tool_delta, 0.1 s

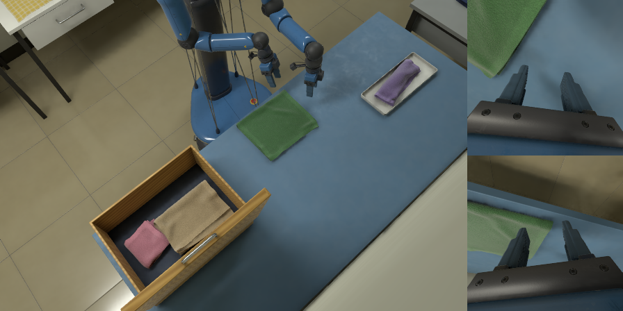R 89 1533 1121, 29 92 -27, 40 14 91, 54. L 254 1533 1061, 5 99 -17, 39 14 91, 54. Base. Camera 2425, -6 90 43, 100 7 0

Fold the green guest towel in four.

R500500500500500500500 L499500500500500500500 B506547442
